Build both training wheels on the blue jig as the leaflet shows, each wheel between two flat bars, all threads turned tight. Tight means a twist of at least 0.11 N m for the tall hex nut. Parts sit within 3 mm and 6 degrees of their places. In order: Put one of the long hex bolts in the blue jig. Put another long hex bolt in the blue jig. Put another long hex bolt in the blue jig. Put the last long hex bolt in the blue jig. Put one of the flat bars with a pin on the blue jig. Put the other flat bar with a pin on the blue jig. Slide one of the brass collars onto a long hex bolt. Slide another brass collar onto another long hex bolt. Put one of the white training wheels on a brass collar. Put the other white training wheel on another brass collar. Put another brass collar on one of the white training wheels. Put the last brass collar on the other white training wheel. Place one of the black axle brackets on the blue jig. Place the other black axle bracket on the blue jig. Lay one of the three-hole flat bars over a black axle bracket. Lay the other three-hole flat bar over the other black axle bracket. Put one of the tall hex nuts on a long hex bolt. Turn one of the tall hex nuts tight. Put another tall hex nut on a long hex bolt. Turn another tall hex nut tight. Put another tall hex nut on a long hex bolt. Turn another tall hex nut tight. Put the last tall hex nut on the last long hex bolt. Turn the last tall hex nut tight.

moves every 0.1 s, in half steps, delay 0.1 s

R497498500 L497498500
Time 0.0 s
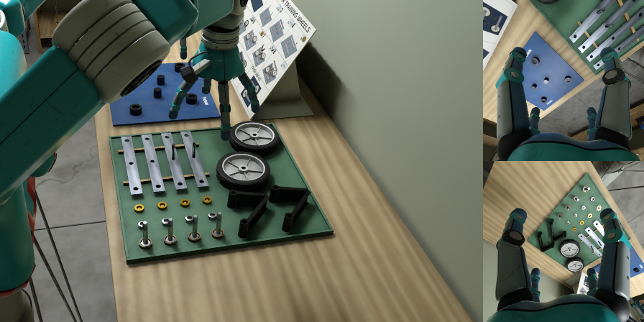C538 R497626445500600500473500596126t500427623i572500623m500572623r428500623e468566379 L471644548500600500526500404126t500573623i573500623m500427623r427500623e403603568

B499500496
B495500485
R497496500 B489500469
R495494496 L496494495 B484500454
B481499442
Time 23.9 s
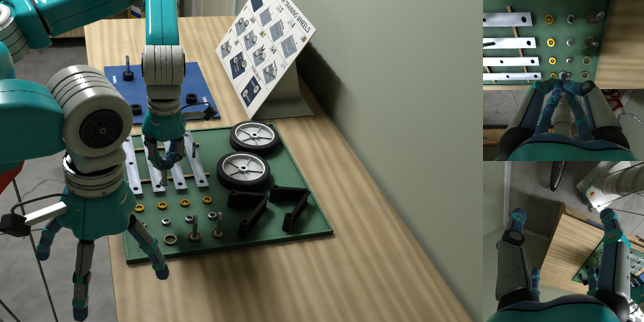C538 R466626357500600500512500599126t500427623i572500623m500572623r428500623e403569322 L472666461501600500586499450005t500509623i509500623m500490623r491500624e454600530

L465490606
L465492606
L466494605
L467496607501498502500
L467496607
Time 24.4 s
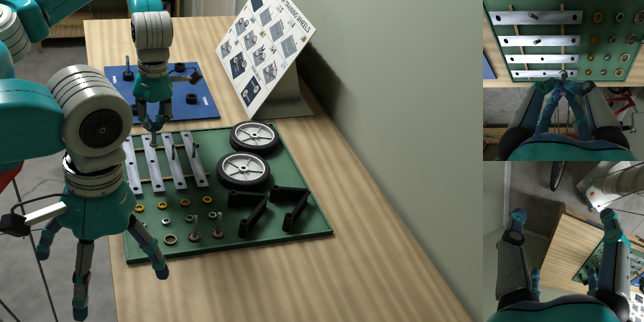C538 R466626357500600500512500599126t500427623i572500623m500572623r428500623e403569322 L464664489501600500586499450005t500509623i509500623m500490623r491500624e434600555

L465496606
L465496606500500500500
L465498606
L466502605
L467504607e396508515
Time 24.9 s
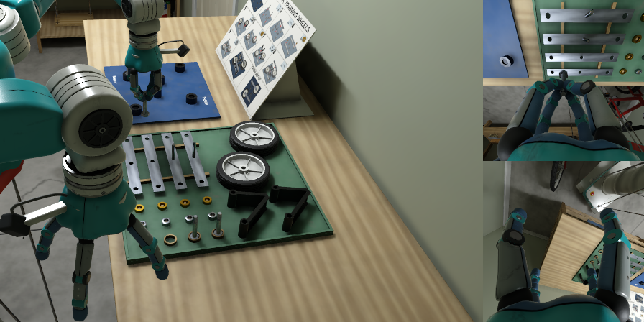C538 R466625357500600500512500599126t500427623i572500623m500572623r428500623e403569322 L455664518500600500587499451005t500509623i509500623m500490623r491500624e404601569

L467510607e403508507
L467516602e416508501
L469524596e430504497
L473532585e449504496
L478548571
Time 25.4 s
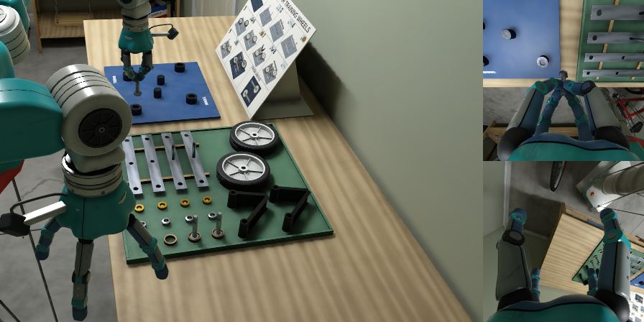C538 R466625357500600500512500599126t500427623i572500623m500572623r428500623e403569322 L447668545500600499587499451005t500509623i509500623m500490623r491500624e380603571

L484558555
L488554531
L494542512
L498524501
hold
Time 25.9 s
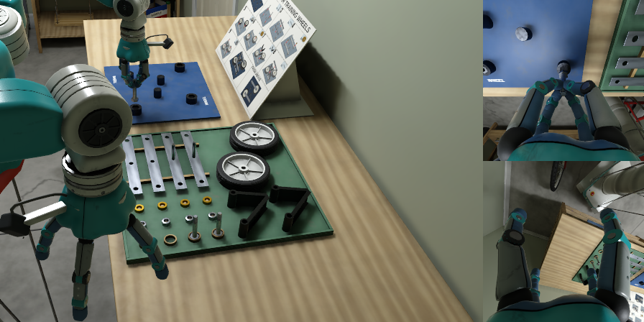C538 R466626357500600500512500599126t500427623i572500623m500572623r428500623e403568322 L443682558500600500587500450005t500509623i509500623m500490623r491500624e376602570

hold
hold
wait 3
L500504500500506500500
L502510499502512499500i485501492m500512494r515501491
L500512500
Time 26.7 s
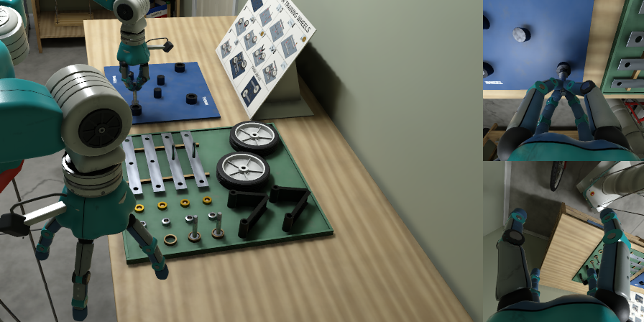C538 R466625357500600500512500599126t500427623i572500623m500572623r428500623e403568322 L443684557500600500586500449005t500509623i509500623m500490623r491500624e377602570

L500510500500504500500i485501492r515501491
L498510501i485501491r515501490
L498510501i485501491r515501490
Lt500492496i485501491r515501491
Li485501491r515501491
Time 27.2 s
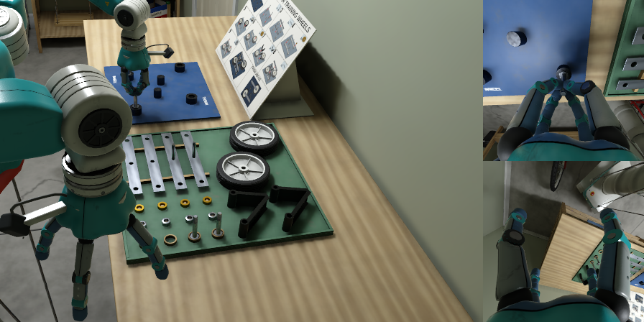C538 R466625357500600500512500599126t500427623i572500623m500572623r428500623e403568322 L443687558500600500584500445005t500509623i509500623m500490623r491500623e379602571

Li485501491r515501491
Li486501491r515501491
Lt500493497i489501494m500509495r512501494
Lt500498499i496500498m500503498r504500498
Lt500501500i501500500m500499500r499500500
Lt500502500i502500500m500498500r498500500
Lt500503500i503500500m500497500r497500500
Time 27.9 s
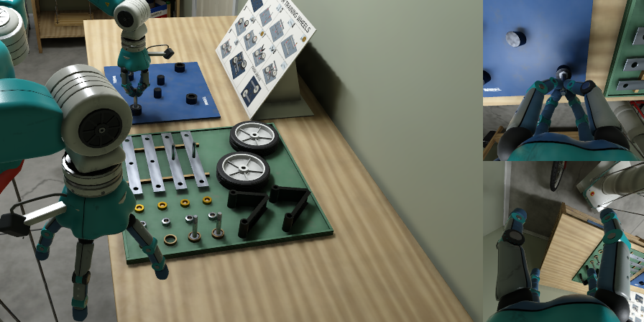C538 R466625357500600500512500599126t500427623i572500623m500572623r428500623e403568322 L443687557500600500584500445008t500510624i510500624m500489623r489500624e379602571

Lt500504500i504500500m500496500r496500500
Lt500510500i510500500m500490500r491500500
Lm500492500
hold
hold
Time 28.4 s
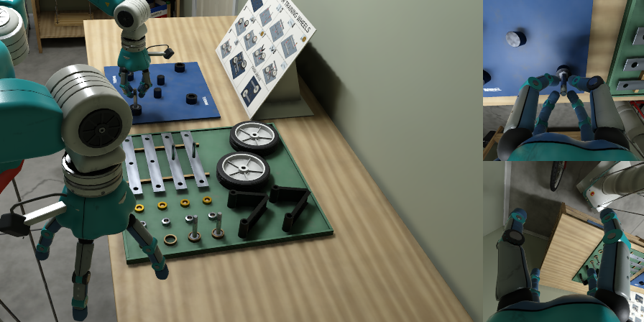C538 R466625357500600500512500599126t500427623i572500623m500572623r428500623e403568322 L443687557500600500584500446025t500520624i519500623m500481623r482500624e379602571

hold
Lr499500499
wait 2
L499480498
L502460493m500499500r499500500e487506500
L511450472
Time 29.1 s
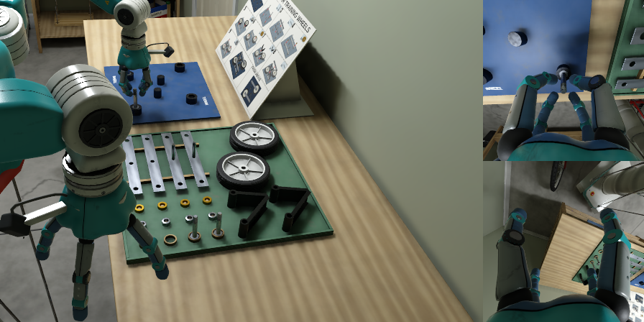C538 R466626357500600500512500599126t500427623i572500623m500572623r428500623e403568322 L444685557500600500584500445028t500521624i521500624m500479623r479500623e379602571

L520452447
L531464424501498502500
L539478408
L541488402
L541494402
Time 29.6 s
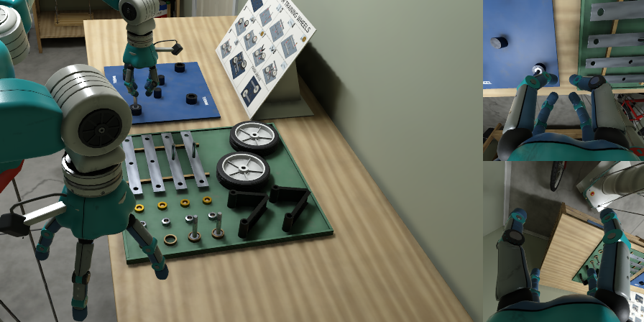C538 R466625357500600500512500599126t500427623i572500623m500572623r428500623e403568322 L451676539500600501584501446029t500521624i521500624m500479623r479500623e387602571

L541496402499498498500
L541498402
L541498402500498500500
L541498402
L539498401e601498452
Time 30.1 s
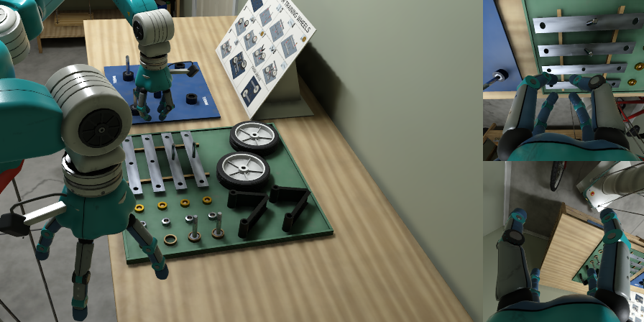C538 R466625357500600500512500599126t500427623i572500623m500572623r428500623e403568322 L462676513500600501585501447029t500521624i521500624m500479623r478500623e414603567

L540498400499498498500e597496443
L541498402e593498433
L540498403498498501500
L540498403
L540496400500498500500
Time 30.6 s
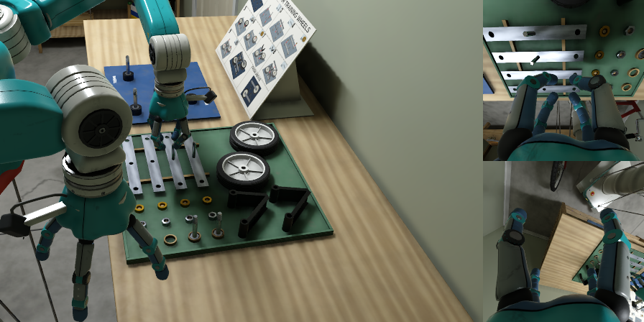C538 R466626357500600500512500599126t500427623i572500623m500572623r428500623e403569322 L473676486499600501586501449029t500521624i521500624m500479623r478500623e440603550

L539496401
L539498401
L540498403499498498500
L539500406e542504409
L536506411
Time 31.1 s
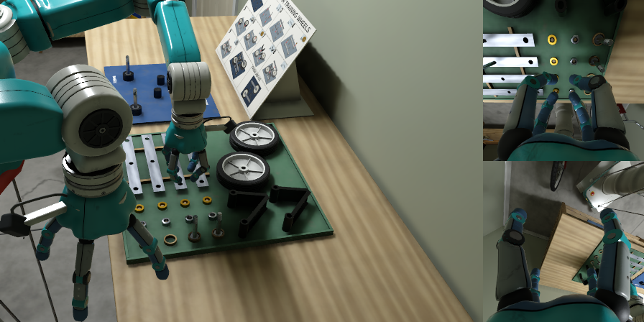C538 R466626357500600500512500599126t500427623i572500623m500572623r428500623e403569322 L484676460499600501587502450029t500521624i521500624m500479623r478500623e457605527

L530516420
L520526447
L511528474
L504516492
L499504498
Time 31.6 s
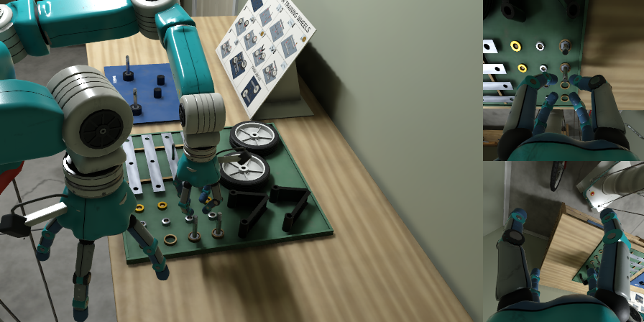C538 R466626357500600500512500599126t500427623i572500623m500572623r428500623e403569322 L491682445499600501587501450029t500521624i521500624m500479623r478500623e464610509

hold
L498498501500498500500
hold
L497496500500500500500
L497496500
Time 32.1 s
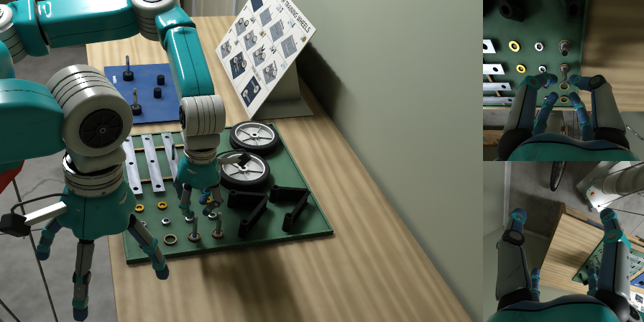C538 R466626357500600500512500599126t500427623i572500623m500572623r428500623e403569322 L491682445499600501587501451029t500521624i521500624m500479623r478500623e464610509

hold
hold
L497510500
L496522501499502498500
L496528501
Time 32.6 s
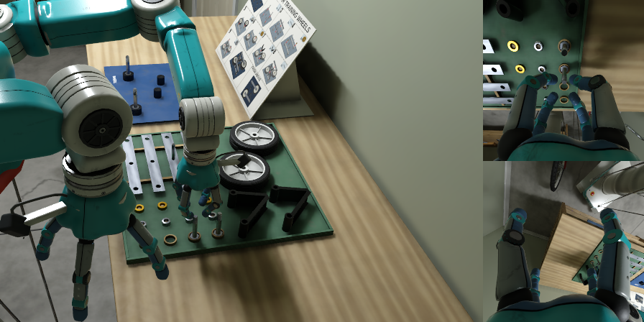C538 R466626357500600500512500599126t500427623i572500623m500572623r428500623e403569322 L490684445499600501587501450029t500521624i521500624m500479623r478500623e464611509

L497526500
L497522500
L498516501
L498508501
hold
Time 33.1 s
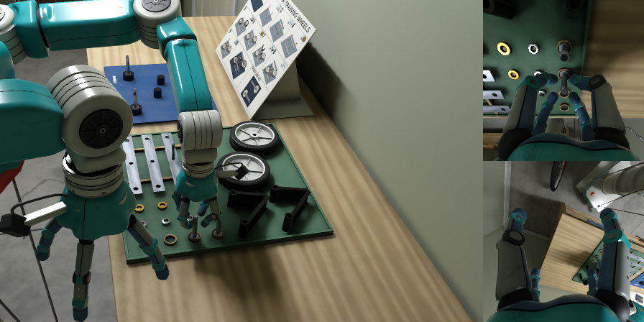C538 R466626357500600500512500599126t500427623i572500623m500572623r428500623e403569322 L490690445500600501586501450029t500521624i521500624m500479623r478500623e465614509

hold
Lt500495499i495500499m500504500r503500500
Lt500494499i494500499m500505500r504500500
Lm500505500r504500500
Lt500496500i495500500m500505500r504500500
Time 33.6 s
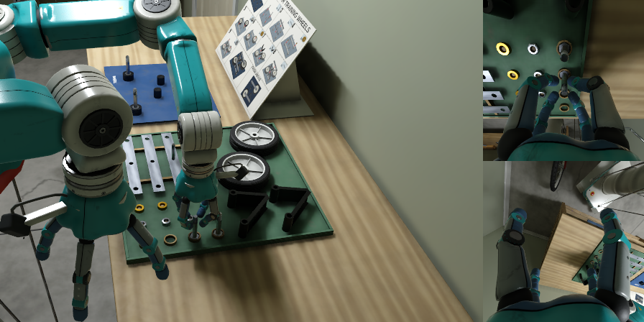C538 R466626357500600500512500599126t500427623i572500623m500572623r428500623e403569322 L490690445500600500586500450022t500517623i517500623m500482623r481500623e465615509

Lt500496500i496500500m500505500r504500500
Lt500496500i496500500m500505500r504500500
Lt500496500i495500500m500505500r505500500
Lt500496500i495500500m500506500r505500500
Lt500496500i495500500m500506500r505500500
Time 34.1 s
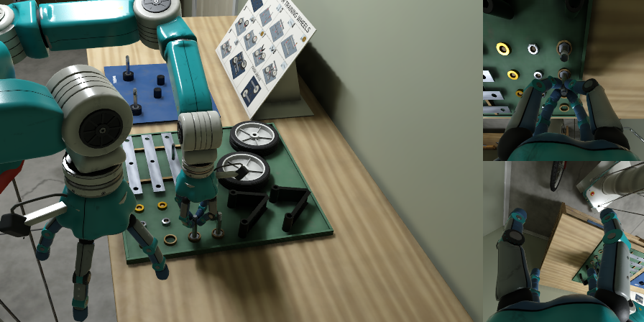C538 R466626357500600500512500599126t500427623i572500623m500572623r428500623e403569322 L490690445500600500586500450010t500511623i512500623m500488623r486500623e465615509

Lt500496500i495500500m500506499r505500500
Lt500501500m500501499r501500500
Lt500496498i495500497m500507496r506500497
Lt500493495i490500493m500512493r511500493
Lt500490494i487500491m500515491r514500491
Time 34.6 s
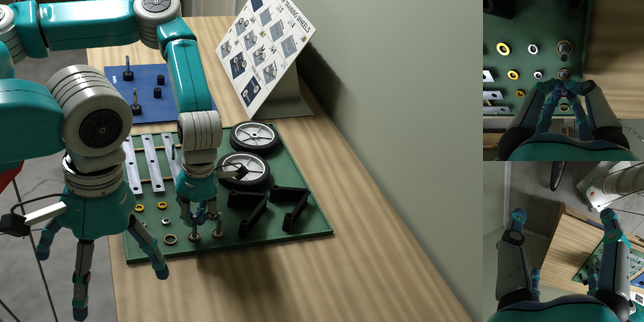C538 R466626357500600500512500599126t500427623i572500623m500572623r428500623e403569322 L490690445500600500586500450006t500510623i508500624m500490624r489500624e465615509

Lr513500492
Li488500493
Lm500514492
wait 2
L497484500
L497468500
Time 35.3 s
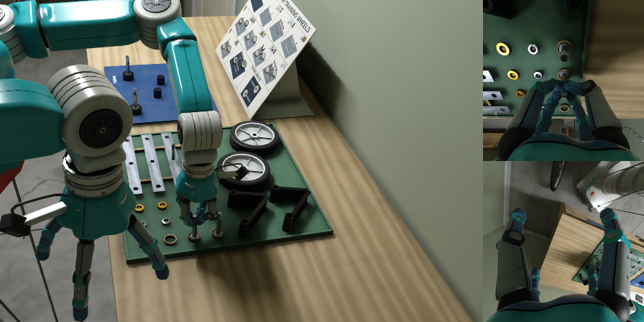C538 R466626357500600500512500599126t500427623i572500623m500572623r428500623e403569322 L490690445500600500586500450004t500509622i508500622m500491623r489500623e465615509

L498450501
L498436501
L499430506
L496430515
L494438545
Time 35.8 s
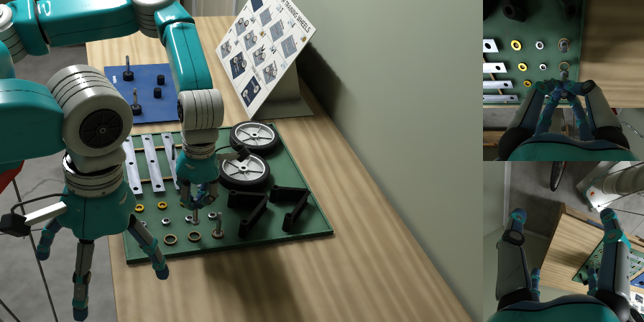C538 R466626357500600500512500599126t500427623i572500623m500572623r428500623e403569322 L490677445500600500586500450004t500509622i508500622m500491623r489500623e463608510

L493450575
L492464596
L489474606
L489482608500498500500e453486585
L489486608
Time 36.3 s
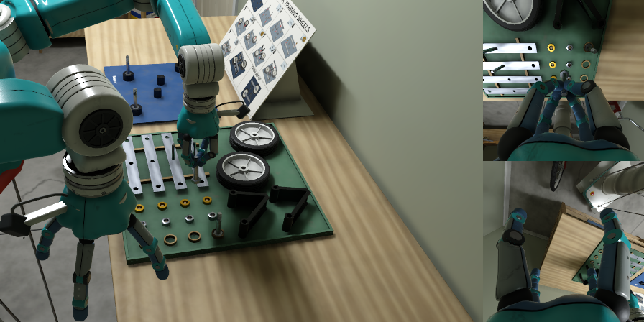C538 R466626357500600500512500599126t500427623i572500623m500572623r428500623e403569322 L489666465500600500586500450004t500509622i508500622m500491623r489500623e456602528

L489488608
L490492610
L490494610
L488496611
L490496610
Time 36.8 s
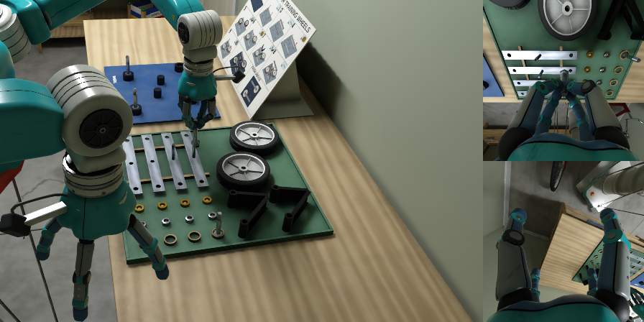C538 R466626357500600500512500599126t500427623i572500623m500572623r428500623e403569322 L486664494500600500587500451004t500509622i508500622m500491623r489500623e440601550

L488496611
L490496610
L490498610
L489498608
L490498610
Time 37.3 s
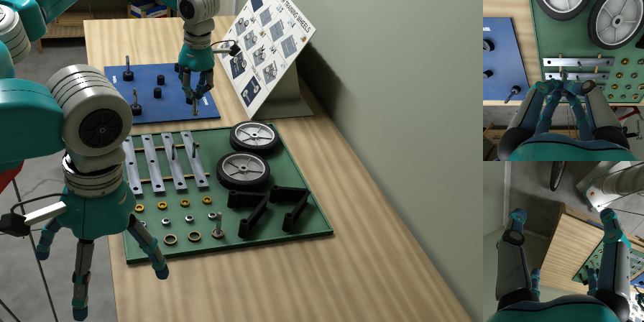C538 R466626357500600500512500599126t500427623i572500623m500572623r428500623e403569322 L484664524500600500587500451004t500509622i508500622m500491623r489500623e423602563

L490500610m499514493
L490504610m499514493
L489510608m499514493
L487516607m499514492
L489522598501498502500m499514492r513501493
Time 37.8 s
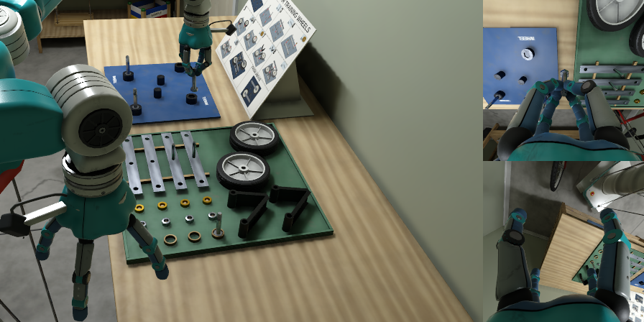C538 R466626357500600500512500599126t500427623i572500623m500572623r428500623e403569322 L482666553500600500587500451004t500509622i508500622m500491624r489500623e411603568

L491532589m499514492
L494546572502500499500m499514492
L494558555i489501494m499514492
L497554532i489501494m499514492
L498542514i489501494m498514492
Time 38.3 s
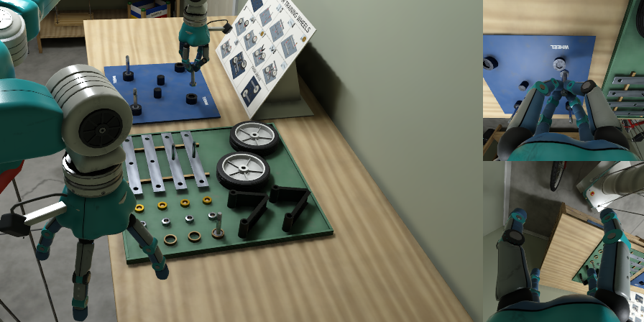C538 R466625357500600500512500599126t500427623i572500623m500572623r428500623e403569322 L480677575500600500587500451004t500509622i508500622m500491624r489500623e410605569

L498522501m498514492r513501493
L499506498m498514492r513501493
Lm498514492r513501493
Lm498514492r513501493
Lm498514492r513501493
Li489501494m498514492r513501493
Li489501494m498514492r513501493
Li489501494m498514492r513501493
Li489501494m498514492r513501493
Li489501494m498514492r513501493
L497498500i489501494m498514492r513501493
L498506501501502504500i489501494m498514492r513501493
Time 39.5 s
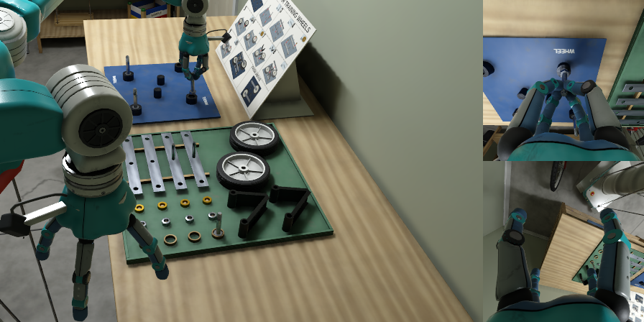C538 R466626357500600500512500599126t500427623i572500623m500572623r428500623e403569322 L480683577500600501587500451004t500509622i508500623m500491624r489500623e411606569

L498512501499504508500i489501494m498514492r513501493
L500514500500504507500i489501494m498514492r513501493
L498510501i489501494m498514492r513501493
L498508501500500500500i489501494m498514492r514501493
L498508501i489501494m498514492r514501493
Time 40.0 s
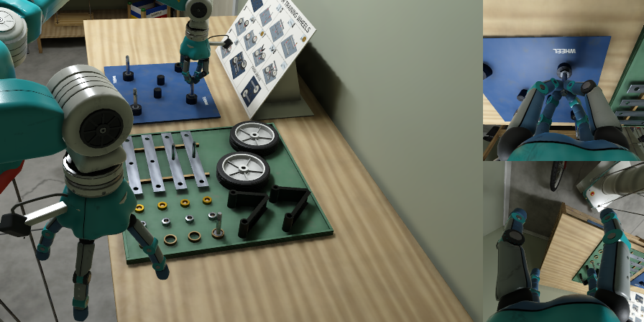C538 R466626357500600500512500599126t500427623i572500623m500572623r428500623e403569322 L480686577496600501586504449004t500509622i508500623m500491624r489500623e414608568

Li489501494m498514492r514501493
Li489501494m498514492r514501493
Li489501494m498514492r514501492
Li489501494m498514492r514501492
Lt500494497i491501495m498511494r510501494
Lt500498499i497500498m499504498r504500498
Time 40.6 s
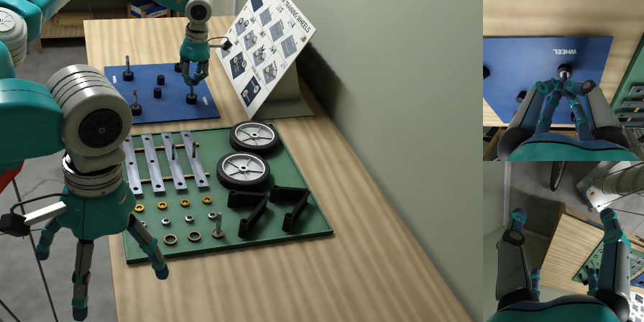C538 R466625357500600500512500599126t500427623i572500623m500572623r428500623e403569322 L480687577496600501586504449004t500509622i508500623m500491624r489500623e415608568

Lt500501500i501500500m500499500r499500500
Lt500502500i502500500m500498500r498500500
Lt500503500i503500500m500497500r497500500
Lt500504500i504500500m500496500r496500500
Lt500509500i510500500m500490499r491500500
Lr493500500
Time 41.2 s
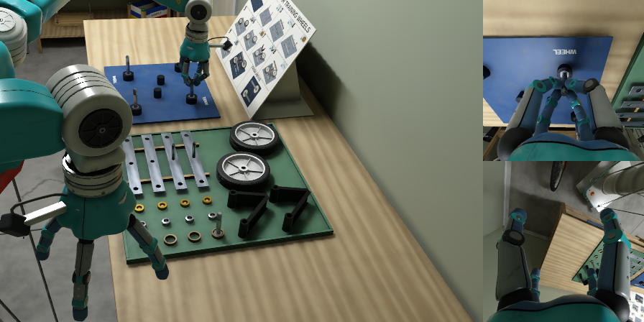C538 R466626357500600500512500599126t500427623i572500623m500572623r428500623e403569322 L480687577496600501586504449013t500513623i512500623m500487624r485500623e415608568

Li508500500
hold
Lt500501500
hold
hold
L499480498
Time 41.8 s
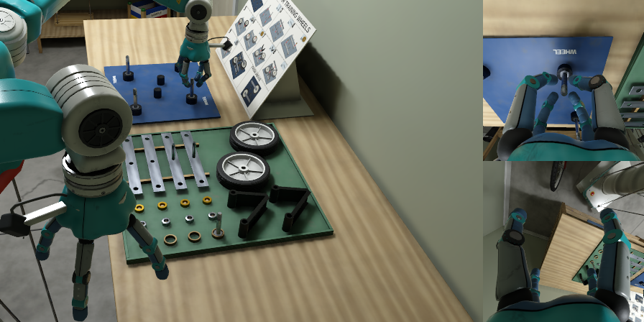C538 R466626357500600500512500599126t500427623i572500623m500572623r428500623e403569322 L480687577496600501586504449028t500520623i521500623m500479623r479500623e415608568

L500462493t500501500i501500500m500499500r499500500
L504450472
L508452447
L513462420
L517476405
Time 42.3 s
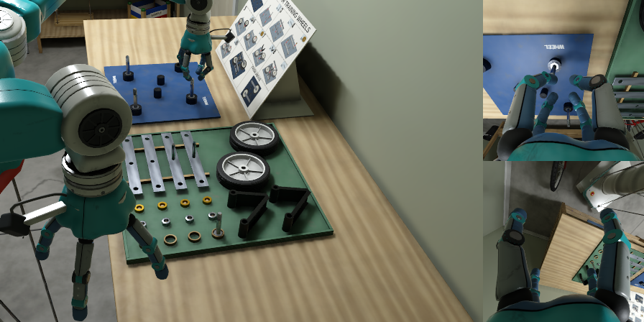C538 R466625357500600500512500599126t500427623i572500623m500572623r428500623e403569322 L481678569496600501586504449030t500521623i521500623m500478623r478500623e413606568

L518488397499500498500
L518494397
L516498398
L518498397
L517498395499500498500e549502476
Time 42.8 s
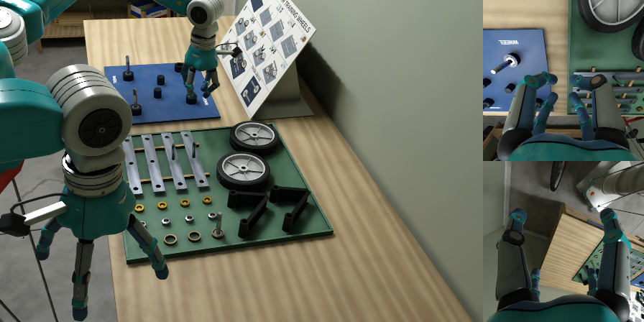C538 R466625357500600500512500599126t500427623i572500623m500572623r428500623e403569322 L486676542496600501586503449030t500521623i522500623m500478623r478500623e420606565

L517498395e551500472
L518496397e553502468
L518498397499500498500e557506463
L518498397e558504457
L516498398
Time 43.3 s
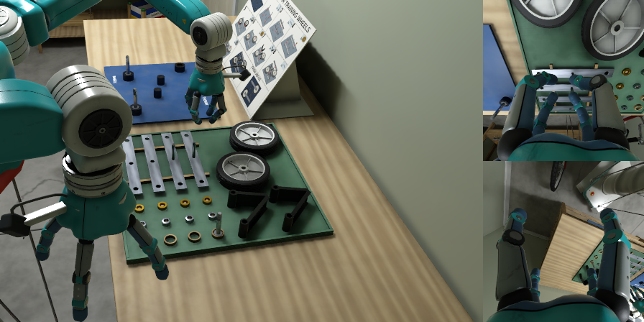C538 R466626357500600500512500599126t500427623i572500623m500572623r428500623e403569322 L491676513498600500586502449030t500521623i522500623m500478623r478500623e434607557

L516496398499498498500
L518496397
L518496397500500497500
L517498395
L515498396499500498500
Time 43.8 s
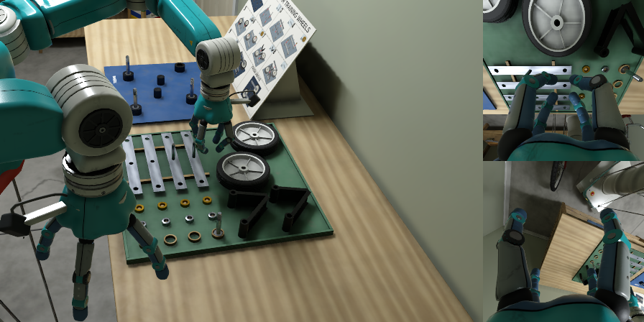C538 R466626357500600500512500599126t500427623i572500623m500572623r428500623e403569322 L496676486499600500586501450030t500521623i522500623m500478623r478500623e449609542

L516498398
L516498398499500498500
L516500398
L515506404
L513516418499500498500
